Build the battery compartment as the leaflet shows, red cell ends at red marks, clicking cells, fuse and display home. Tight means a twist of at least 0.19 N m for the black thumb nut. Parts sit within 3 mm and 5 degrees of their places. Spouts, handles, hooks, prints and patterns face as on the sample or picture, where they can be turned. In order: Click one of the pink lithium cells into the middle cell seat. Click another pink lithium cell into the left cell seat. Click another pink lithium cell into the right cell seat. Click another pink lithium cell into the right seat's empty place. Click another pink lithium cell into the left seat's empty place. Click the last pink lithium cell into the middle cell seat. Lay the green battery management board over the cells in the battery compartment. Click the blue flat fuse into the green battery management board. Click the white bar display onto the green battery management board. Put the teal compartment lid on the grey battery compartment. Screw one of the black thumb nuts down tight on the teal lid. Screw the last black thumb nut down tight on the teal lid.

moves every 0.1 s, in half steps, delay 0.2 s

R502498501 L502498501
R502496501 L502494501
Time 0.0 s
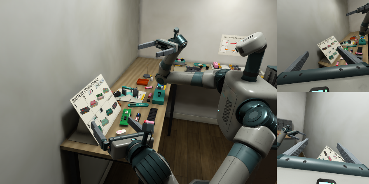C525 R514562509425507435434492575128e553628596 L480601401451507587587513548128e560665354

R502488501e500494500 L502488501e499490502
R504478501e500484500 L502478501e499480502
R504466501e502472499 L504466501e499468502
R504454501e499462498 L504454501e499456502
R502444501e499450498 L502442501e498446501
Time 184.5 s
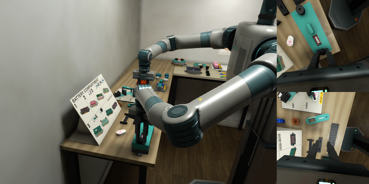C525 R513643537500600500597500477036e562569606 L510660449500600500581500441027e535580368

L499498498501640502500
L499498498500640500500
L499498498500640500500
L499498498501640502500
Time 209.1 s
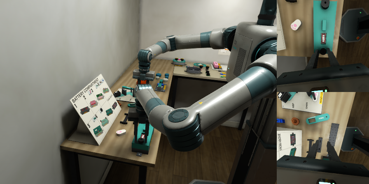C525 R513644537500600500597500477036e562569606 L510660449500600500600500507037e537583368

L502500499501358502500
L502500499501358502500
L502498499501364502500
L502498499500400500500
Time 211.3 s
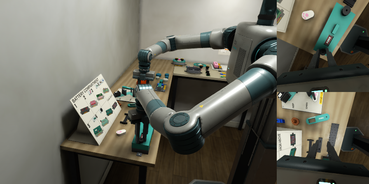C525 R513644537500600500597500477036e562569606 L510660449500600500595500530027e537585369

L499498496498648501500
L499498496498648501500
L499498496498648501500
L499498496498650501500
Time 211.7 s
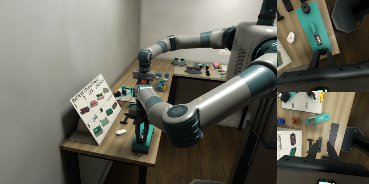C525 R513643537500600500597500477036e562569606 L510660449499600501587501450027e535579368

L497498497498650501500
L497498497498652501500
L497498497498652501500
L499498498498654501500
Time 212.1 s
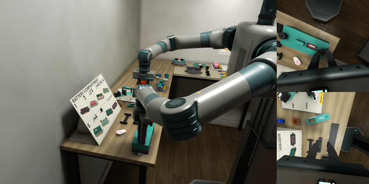C525 R513644537500600500597500477036e562569606 L510660449500600501523500403027e533573369

L501498498501654502500
L501498498501648502500
L501498498501610502500
L501498498498568501500
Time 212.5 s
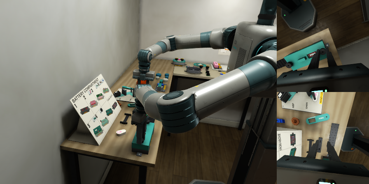C525 R513644537500600500597500477036e562569606 L510660449500600500445500416026e531569370

L501498498498534501500
hold
hold
hold
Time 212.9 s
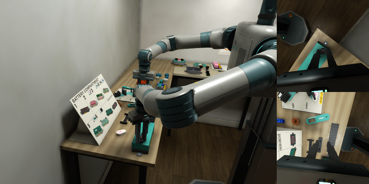C525 R513644537500600500597500477036e562569606 L510660449500600500415500448027e530566370

L501498498500508500510
hold
hold
hold
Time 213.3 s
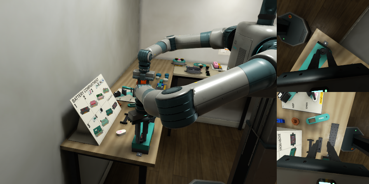C525 R513644537500600500597500477036e562569606 L510660449500600500414500449027e530566370

L502498499
R502498499
hold
hold
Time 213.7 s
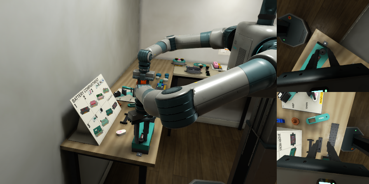C525 R513644537500600500597500477036e562569606 L510660448500600500412500452037e530566370

L502470499
L504440499501500502523
L512416497e495448489
L524410495
L529408492
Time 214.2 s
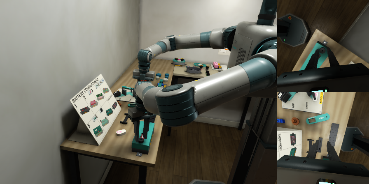C525 R513644537500600500597500477036e562569606 L510655448500600500412500452052e530564370

L529412492
L521436494
L513464496
hold
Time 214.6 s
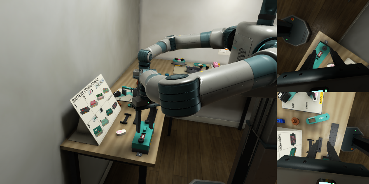C525 R513643537500600500597500477036e562569606 L514641448499600500412499452060e530555366

hold
hold
hold
hold
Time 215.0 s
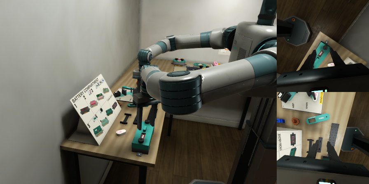C525 R513644537500600500597500477036e562569606 L514638447499600500412499452060e530553365

hold
hold
hold
hold
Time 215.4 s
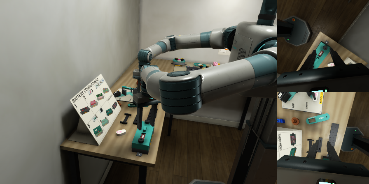C525 R513643537500600500597500477036e562569606 L514638447499600500412500452060e530553365

hold
hold
hold
hold
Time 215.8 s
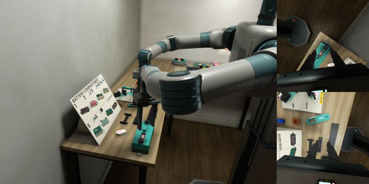C525 R513644537500600500597500477036e562569606 L514638447499600500412500452060e530553365

done
